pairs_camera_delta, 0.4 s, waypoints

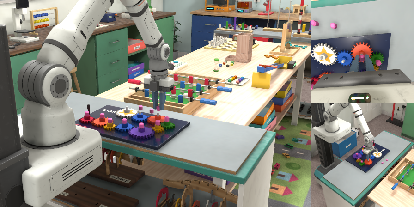R 14 11 1591, 1 94 34, 87 16 -46, 17. Base. Camera 637, 0 -94 -34

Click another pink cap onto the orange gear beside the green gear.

position x=-3 y=+5 z=+1 rotation rx=-0.1 ry=-0.1 rz=+0.2 grip=-17 | base forward=+0 left=+0 turn_left=+0.0
